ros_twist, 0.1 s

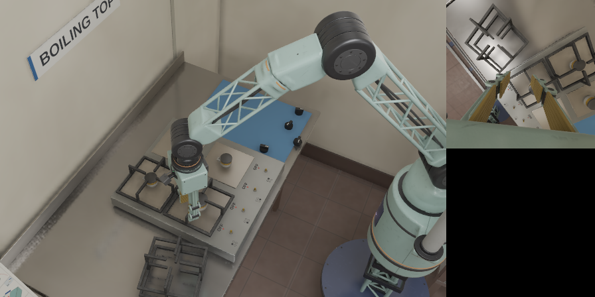R 712 441 1030, 0 0 -100, 78 -63 0, 62. Camera 269 1171 2376, 26 -57 -78, -89 -45 3

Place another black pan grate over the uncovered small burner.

twist: {linear: {x: -0.039, y: 0.258, z: 0.025}, angular: {x: 0.00, y: 0.00, z: 0.28}}
gripper: {position: 0.062}
